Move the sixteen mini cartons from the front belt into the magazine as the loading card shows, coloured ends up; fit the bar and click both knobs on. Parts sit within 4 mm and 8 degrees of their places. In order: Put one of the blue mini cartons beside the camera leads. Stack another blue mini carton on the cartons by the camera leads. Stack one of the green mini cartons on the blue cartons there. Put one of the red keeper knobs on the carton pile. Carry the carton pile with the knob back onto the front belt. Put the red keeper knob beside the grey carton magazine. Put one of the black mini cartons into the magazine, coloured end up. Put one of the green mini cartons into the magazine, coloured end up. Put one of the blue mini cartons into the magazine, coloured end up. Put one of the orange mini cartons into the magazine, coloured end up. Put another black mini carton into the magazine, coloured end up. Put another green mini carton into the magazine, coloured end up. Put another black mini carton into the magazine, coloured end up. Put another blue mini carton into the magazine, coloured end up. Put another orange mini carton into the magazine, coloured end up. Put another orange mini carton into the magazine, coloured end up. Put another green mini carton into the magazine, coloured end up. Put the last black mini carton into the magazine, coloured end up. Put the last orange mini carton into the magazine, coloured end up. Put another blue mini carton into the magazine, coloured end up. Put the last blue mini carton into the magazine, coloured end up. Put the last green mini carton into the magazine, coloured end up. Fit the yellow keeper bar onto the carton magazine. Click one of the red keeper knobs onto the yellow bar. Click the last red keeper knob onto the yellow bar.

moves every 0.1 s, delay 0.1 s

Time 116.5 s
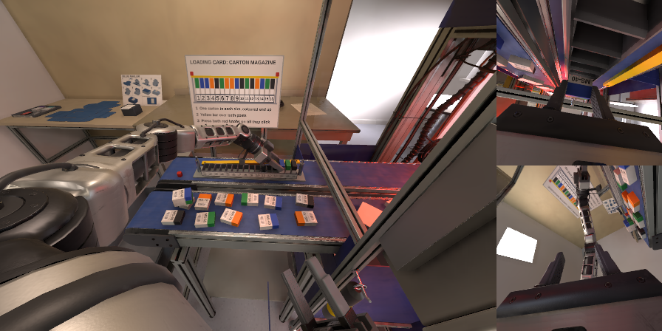C538 R520583282459474588453588504057e595591185 L533609387576564496505500600043e445553337 E536538

L500501500500501500513
L500500500
hold
L497492500
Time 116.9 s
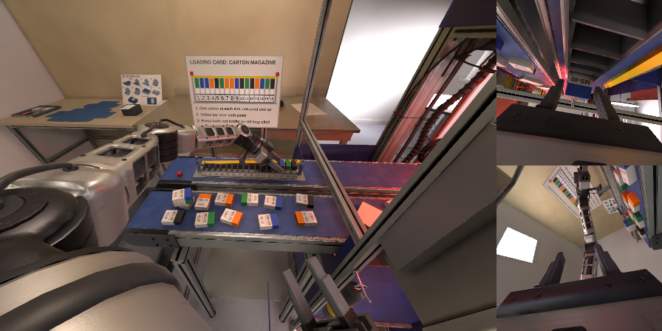C538 R520583282459474588453588504057e594591185 L533610387576564496506500600056e446553337 E536538

L492480501
L483472495501502506500
L470470485503506517500
L459479472505509531500e479455500
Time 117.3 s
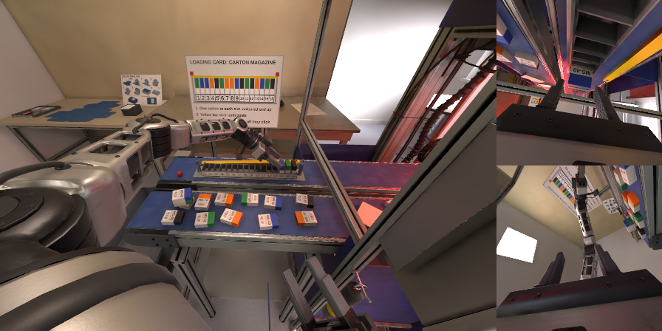C538 R520583282459474588453588504057e595591185 L530603386574567495507499600056e441549337 E536538

L450492462506510544500e491453499
L446503457507508553500
L446507456508504556500
L448508456509500556500
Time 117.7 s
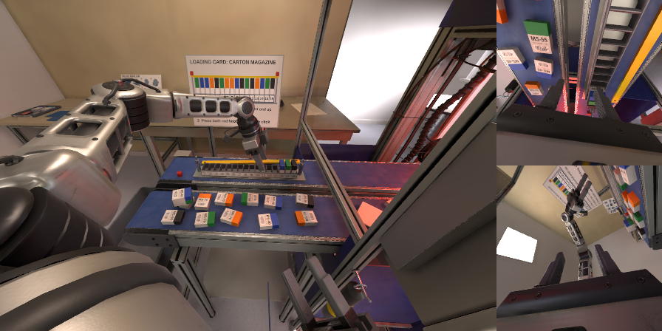C538 R520582282459474588453588504057e595591185 L510598371525597496520499598056e436531337 E536538

L450507457509497556500e547484505
L458511463509497548500e550493504
L469519474507497535500
L480523484504498521500
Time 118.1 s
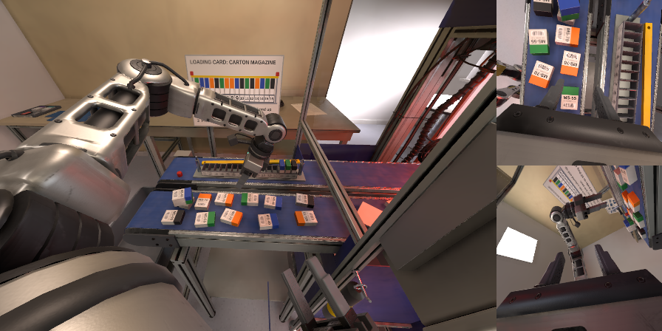C538 R520582282459474588453588504057e594591185 L490601354452587508517501598056e452524339 E536538

L490519493501499509500
L496511498
L499505500
hold
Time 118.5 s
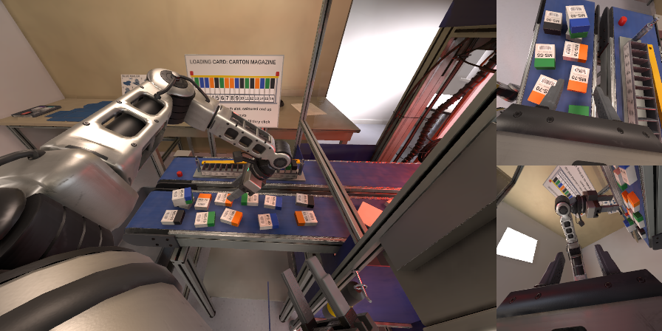C538 R520582282459474588453588504057e594591185 L484609350436576510515500599056e459528339 E536538

hold
hold
L498507500
L495514501
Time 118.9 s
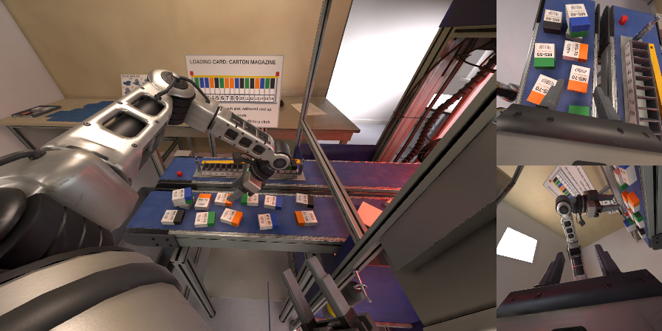C538 R520582282459474588453588504057e594591185 L484610350436577510515500599056e459529339 E536538

L493518501
L493518501
L494516501e496513501
L495513501e495514501
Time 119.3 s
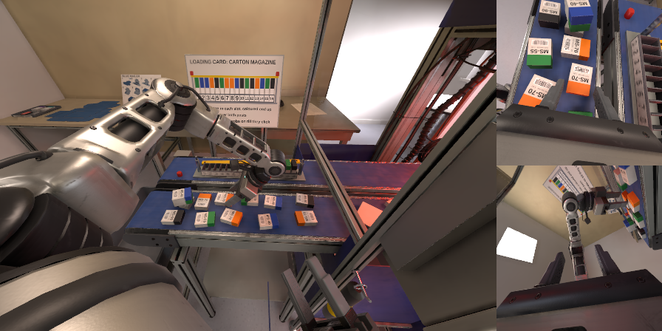C538 R520582282459474588453588504057e594591185 L481617350436576509515500599056e458532340 E536538

L497507500
L499502500
L500500500
L500500500500500500484
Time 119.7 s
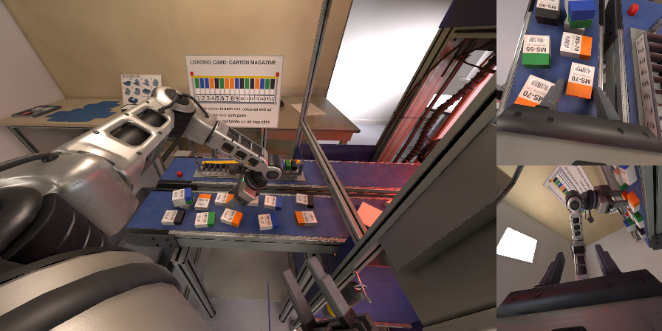C538 R520583282459474588453588504057e594591185 L480620351436577509515500599056e457536340 E536538

hold
hold
L500500500500500500495
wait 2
L500488500
L502475502500500498500
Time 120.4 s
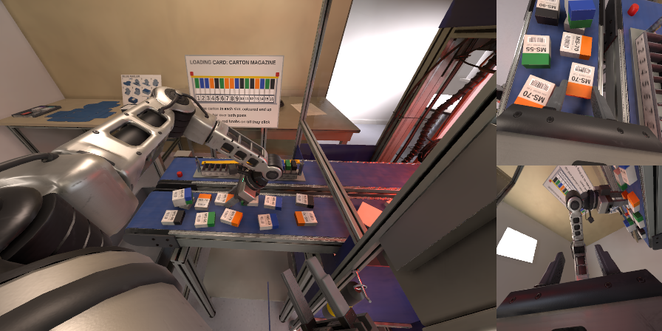C538 R520583282459474588453588504057e594591185 L480620350436577509515500599043e457536340 E536538

L512467508498498489500
L523465515495497479500
L536469523492496467500
L545475530492496459500
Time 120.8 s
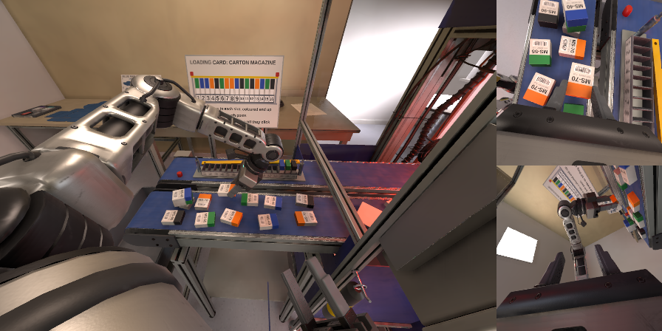C538 R520583282459474588453588504057e594591185 L485607354449586506513501599043e449530339 E536538

L549478535493496454500e471502495
L550478537494496452500
L551478540496496451500
L549480541498496451500
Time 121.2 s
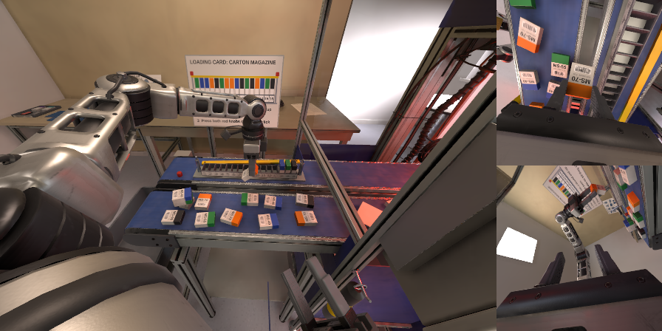C538 R520583282459474588453588504057e594591185 L505597367510599493510506599043e437530337 E536538

L545483541500496453500
L538487538501495458500
L525500525501496474500
L513512511501498489500e507513501
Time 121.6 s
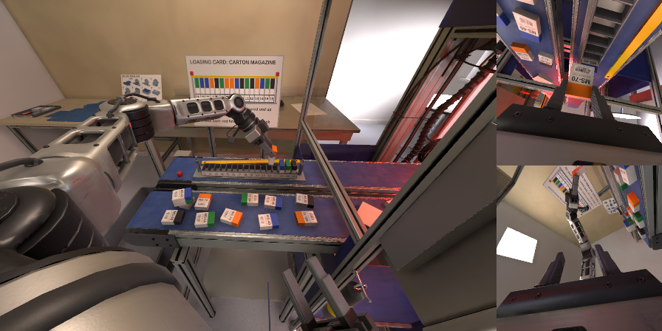C538 R520583282459474588453588504057e595591185 L524589384570572494507502600043e435542337 E536538

L506512502
hold
hold
hold
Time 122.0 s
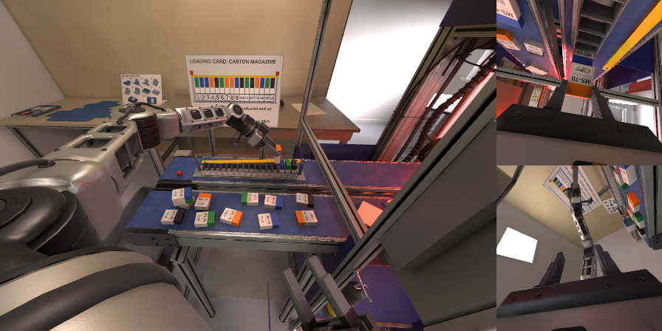C538 R520582282459474588453588504057e594591185 L527592387576564496505500600043e437545337 E536538

hold
hold
L500501499
hold
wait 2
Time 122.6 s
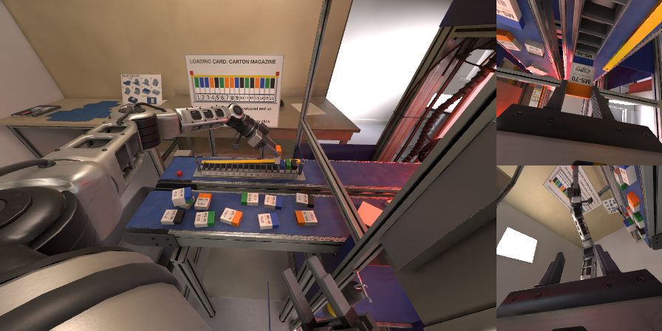C538 R520582282459474588453588504057e594591185 L527592387576565496505500600043e437545337 E536538

L499511500
L499521501
L499525501
L500523501
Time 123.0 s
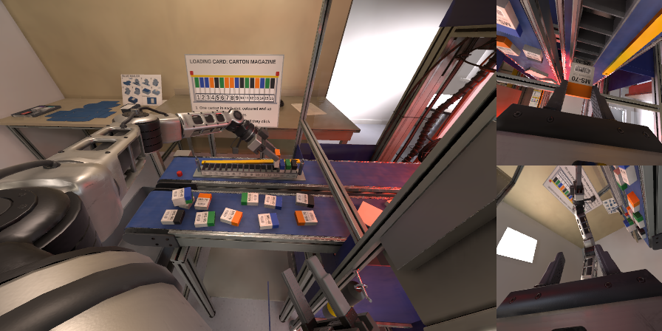C538 R520582282459474588453588504057e594591185 L527598387576565496505500600043e438547337 E536538

L500520500
L500518500
L499515501
L500513500
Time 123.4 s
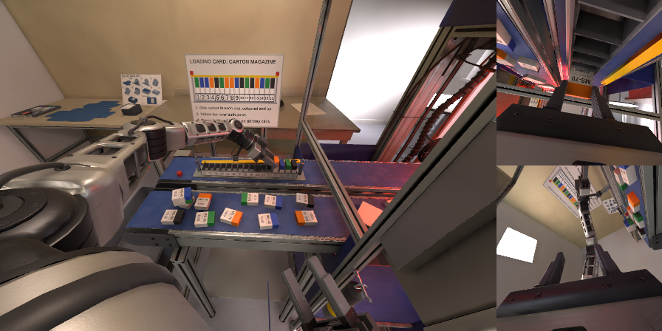C538 R520582282459474588453588504057e594591185 L527606387576565496505500600043e439551337 E536538

L500508500
hold
L500501500
hold
L500501499500500500514
L500501500500500500513
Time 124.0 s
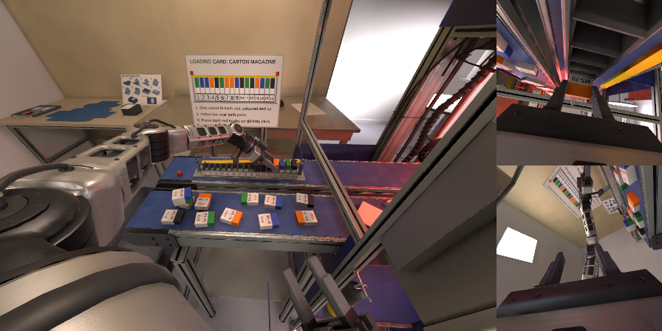C538 R520582282459474588453588504057e594591185 L527609387576564496505500600043e440553336 E536538

hold
hold
L499497500
L495486500e493490500
